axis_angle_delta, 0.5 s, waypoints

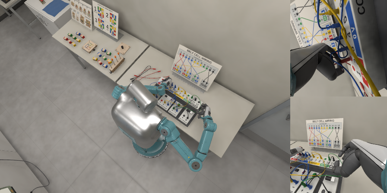R 376 -323 1061, 7 71 -70, 100 -9 0, 9, tips 17 30 106, 18 64 108, 7 44 75. L 508 107 916, 45 72 -53, -85 52 -1, 0, tips 18 -37 106, 20 -53 108, 7 -44 65. Base. Camera -136 -397 2387, 23 34 -91, 62 -77 -13

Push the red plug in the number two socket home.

right position: 0.1 0.0 0.0; gripper: 0.9; thumb: 0.0 -0.1 0.0; index: 0.0 0.0 0.0; middle: 0.0 0.0 0.0
left position: -0.2 0.1 -1.1; rotation: 0.81 0.57 -0.08 1.0; gripper: 0.0; thumb: 0.1 -1.0 -0.5; index: 0.0 1.2 -0.8; middle: 0.0 -0.1 -0.2
base: 0.0 -0.1 0.0
